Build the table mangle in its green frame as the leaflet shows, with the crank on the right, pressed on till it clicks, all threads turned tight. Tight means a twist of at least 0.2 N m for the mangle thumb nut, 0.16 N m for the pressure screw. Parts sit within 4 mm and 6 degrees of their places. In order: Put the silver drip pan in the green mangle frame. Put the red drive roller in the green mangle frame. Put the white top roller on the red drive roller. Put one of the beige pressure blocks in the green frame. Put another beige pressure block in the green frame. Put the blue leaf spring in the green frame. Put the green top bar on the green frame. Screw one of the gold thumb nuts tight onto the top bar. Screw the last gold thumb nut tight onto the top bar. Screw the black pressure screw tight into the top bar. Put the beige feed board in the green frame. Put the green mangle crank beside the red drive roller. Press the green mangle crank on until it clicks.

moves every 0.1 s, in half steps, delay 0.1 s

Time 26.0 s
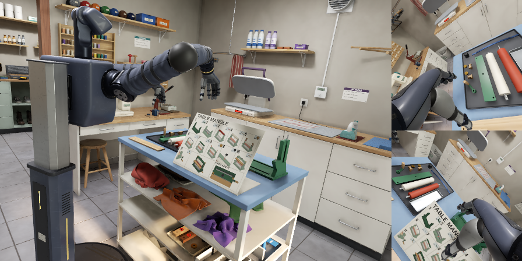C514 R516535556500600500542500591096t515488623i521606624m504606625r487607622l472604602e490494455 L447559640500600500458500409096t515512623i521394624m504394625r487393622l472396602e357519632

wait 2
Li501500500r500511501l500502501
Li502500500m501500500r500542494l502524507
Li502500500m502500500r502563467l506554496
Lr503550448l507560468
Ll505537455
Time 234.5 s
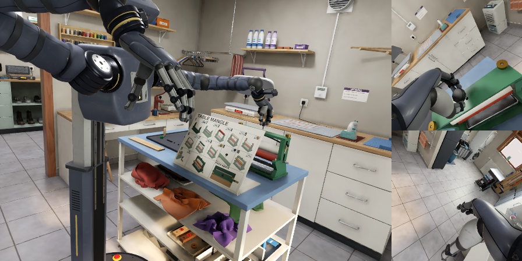C514 R485522365500600500596500473096t515488623i521606624m504606625r487607622l472604602e382481374 L596561568500600502424501435028t515474624i524432625m507431625r490458556l478458551e514519602

hold
hold
L498498502
hold
hold
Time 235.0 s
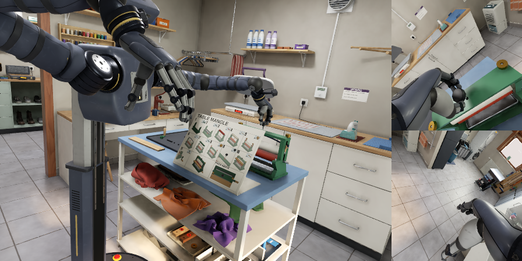C514 R485522365500600500596500474096t515488623i521606624m504606625r487607622l472604602e382481374 L596561568500600501424501435028t515474624i524432625m507431625r490458556l478458551e514519602

hold
L500506498
L502512498
L502516498
L500518500
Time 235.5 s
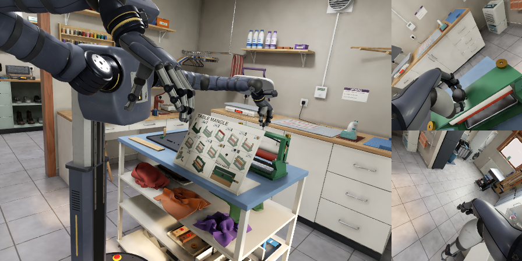C514 R485522365500600500596500474096t515488623i521606624m504606625r487607622l472604602e382481374 L596562568500600502424501435028t515474624i524432625m507431625r490458556l478458551e514519602

L498518500
L498514500
L500506500
hold
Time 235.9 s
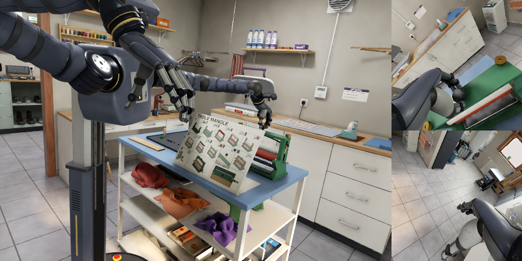C514 R485522365500600500596500474096t515488623i521606624m504606625r487607622l472604602e382481374 L596566568500600502424501435028t515474624i524432625m507431625r490458556l478458551e514521602

L500500500
hold
L500500500502502502500t503480494r500499500
L500500500502512502500
L500500500500524500500
L500500500498542500500
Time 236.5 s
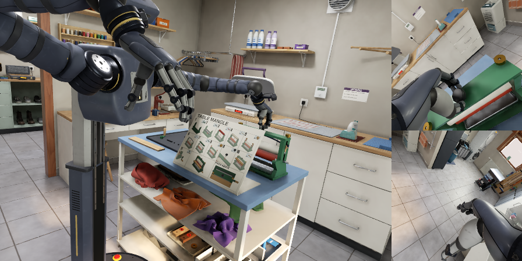C514 R485522365500600500596500474096t515488623i521606624m504606625r487607622l472604602e382481374 L596566568499600503422501438028t516474624i524432625m507432625r490457556l478458551e513521602

L500500500498558500500
L500500500500566500500
L498500500500564498500e468486530
L498500500500550498500
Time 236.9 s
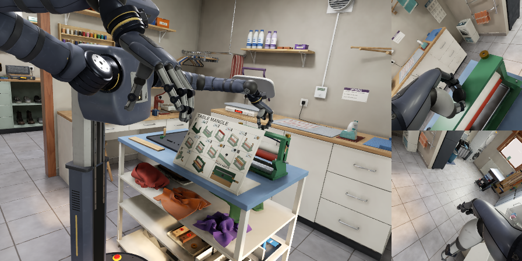C514 R485522365500600500596500474096t515488623i521606624m504606625r487607622l472604602e382481374 L596566568500600502406501467028t517474624i524432625m507432625r490457556l478458551e507520609

L500500500500532500500t500485496i499508498m499507497
L500500500500516500500t500495499i500503499m500503499
Lt500501500i500499500m500499500
Lt500502500i500498500m501498500
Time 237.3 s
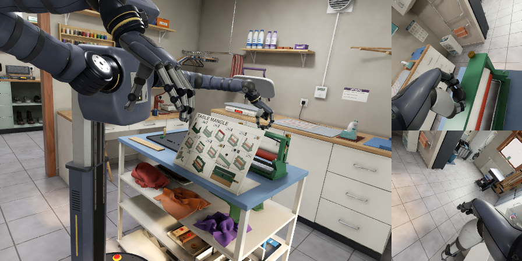C514 R485521365500600500596500473096t515488623i521606624m504606625r487607622l472604602e382481374 L596566568501600502400501499028t517475624i524431625m506432625r490457556l478458551e503519612

Li500498500m500498500
hold
L502500496498500502500
L513498477
L524498467498500502500
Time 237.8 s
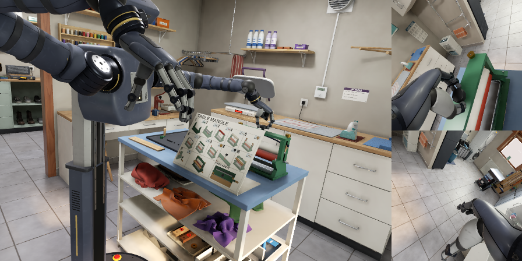C514 R485522365500600500596500473096t515488623i521606624m504606625r487607622l472604602e382481374 L596566568501600501400501500033t517477624i524429625m506429625r490457556l478458551e504519612

L520500515498500502500
L504500569
L473500571
L457502537t491491499
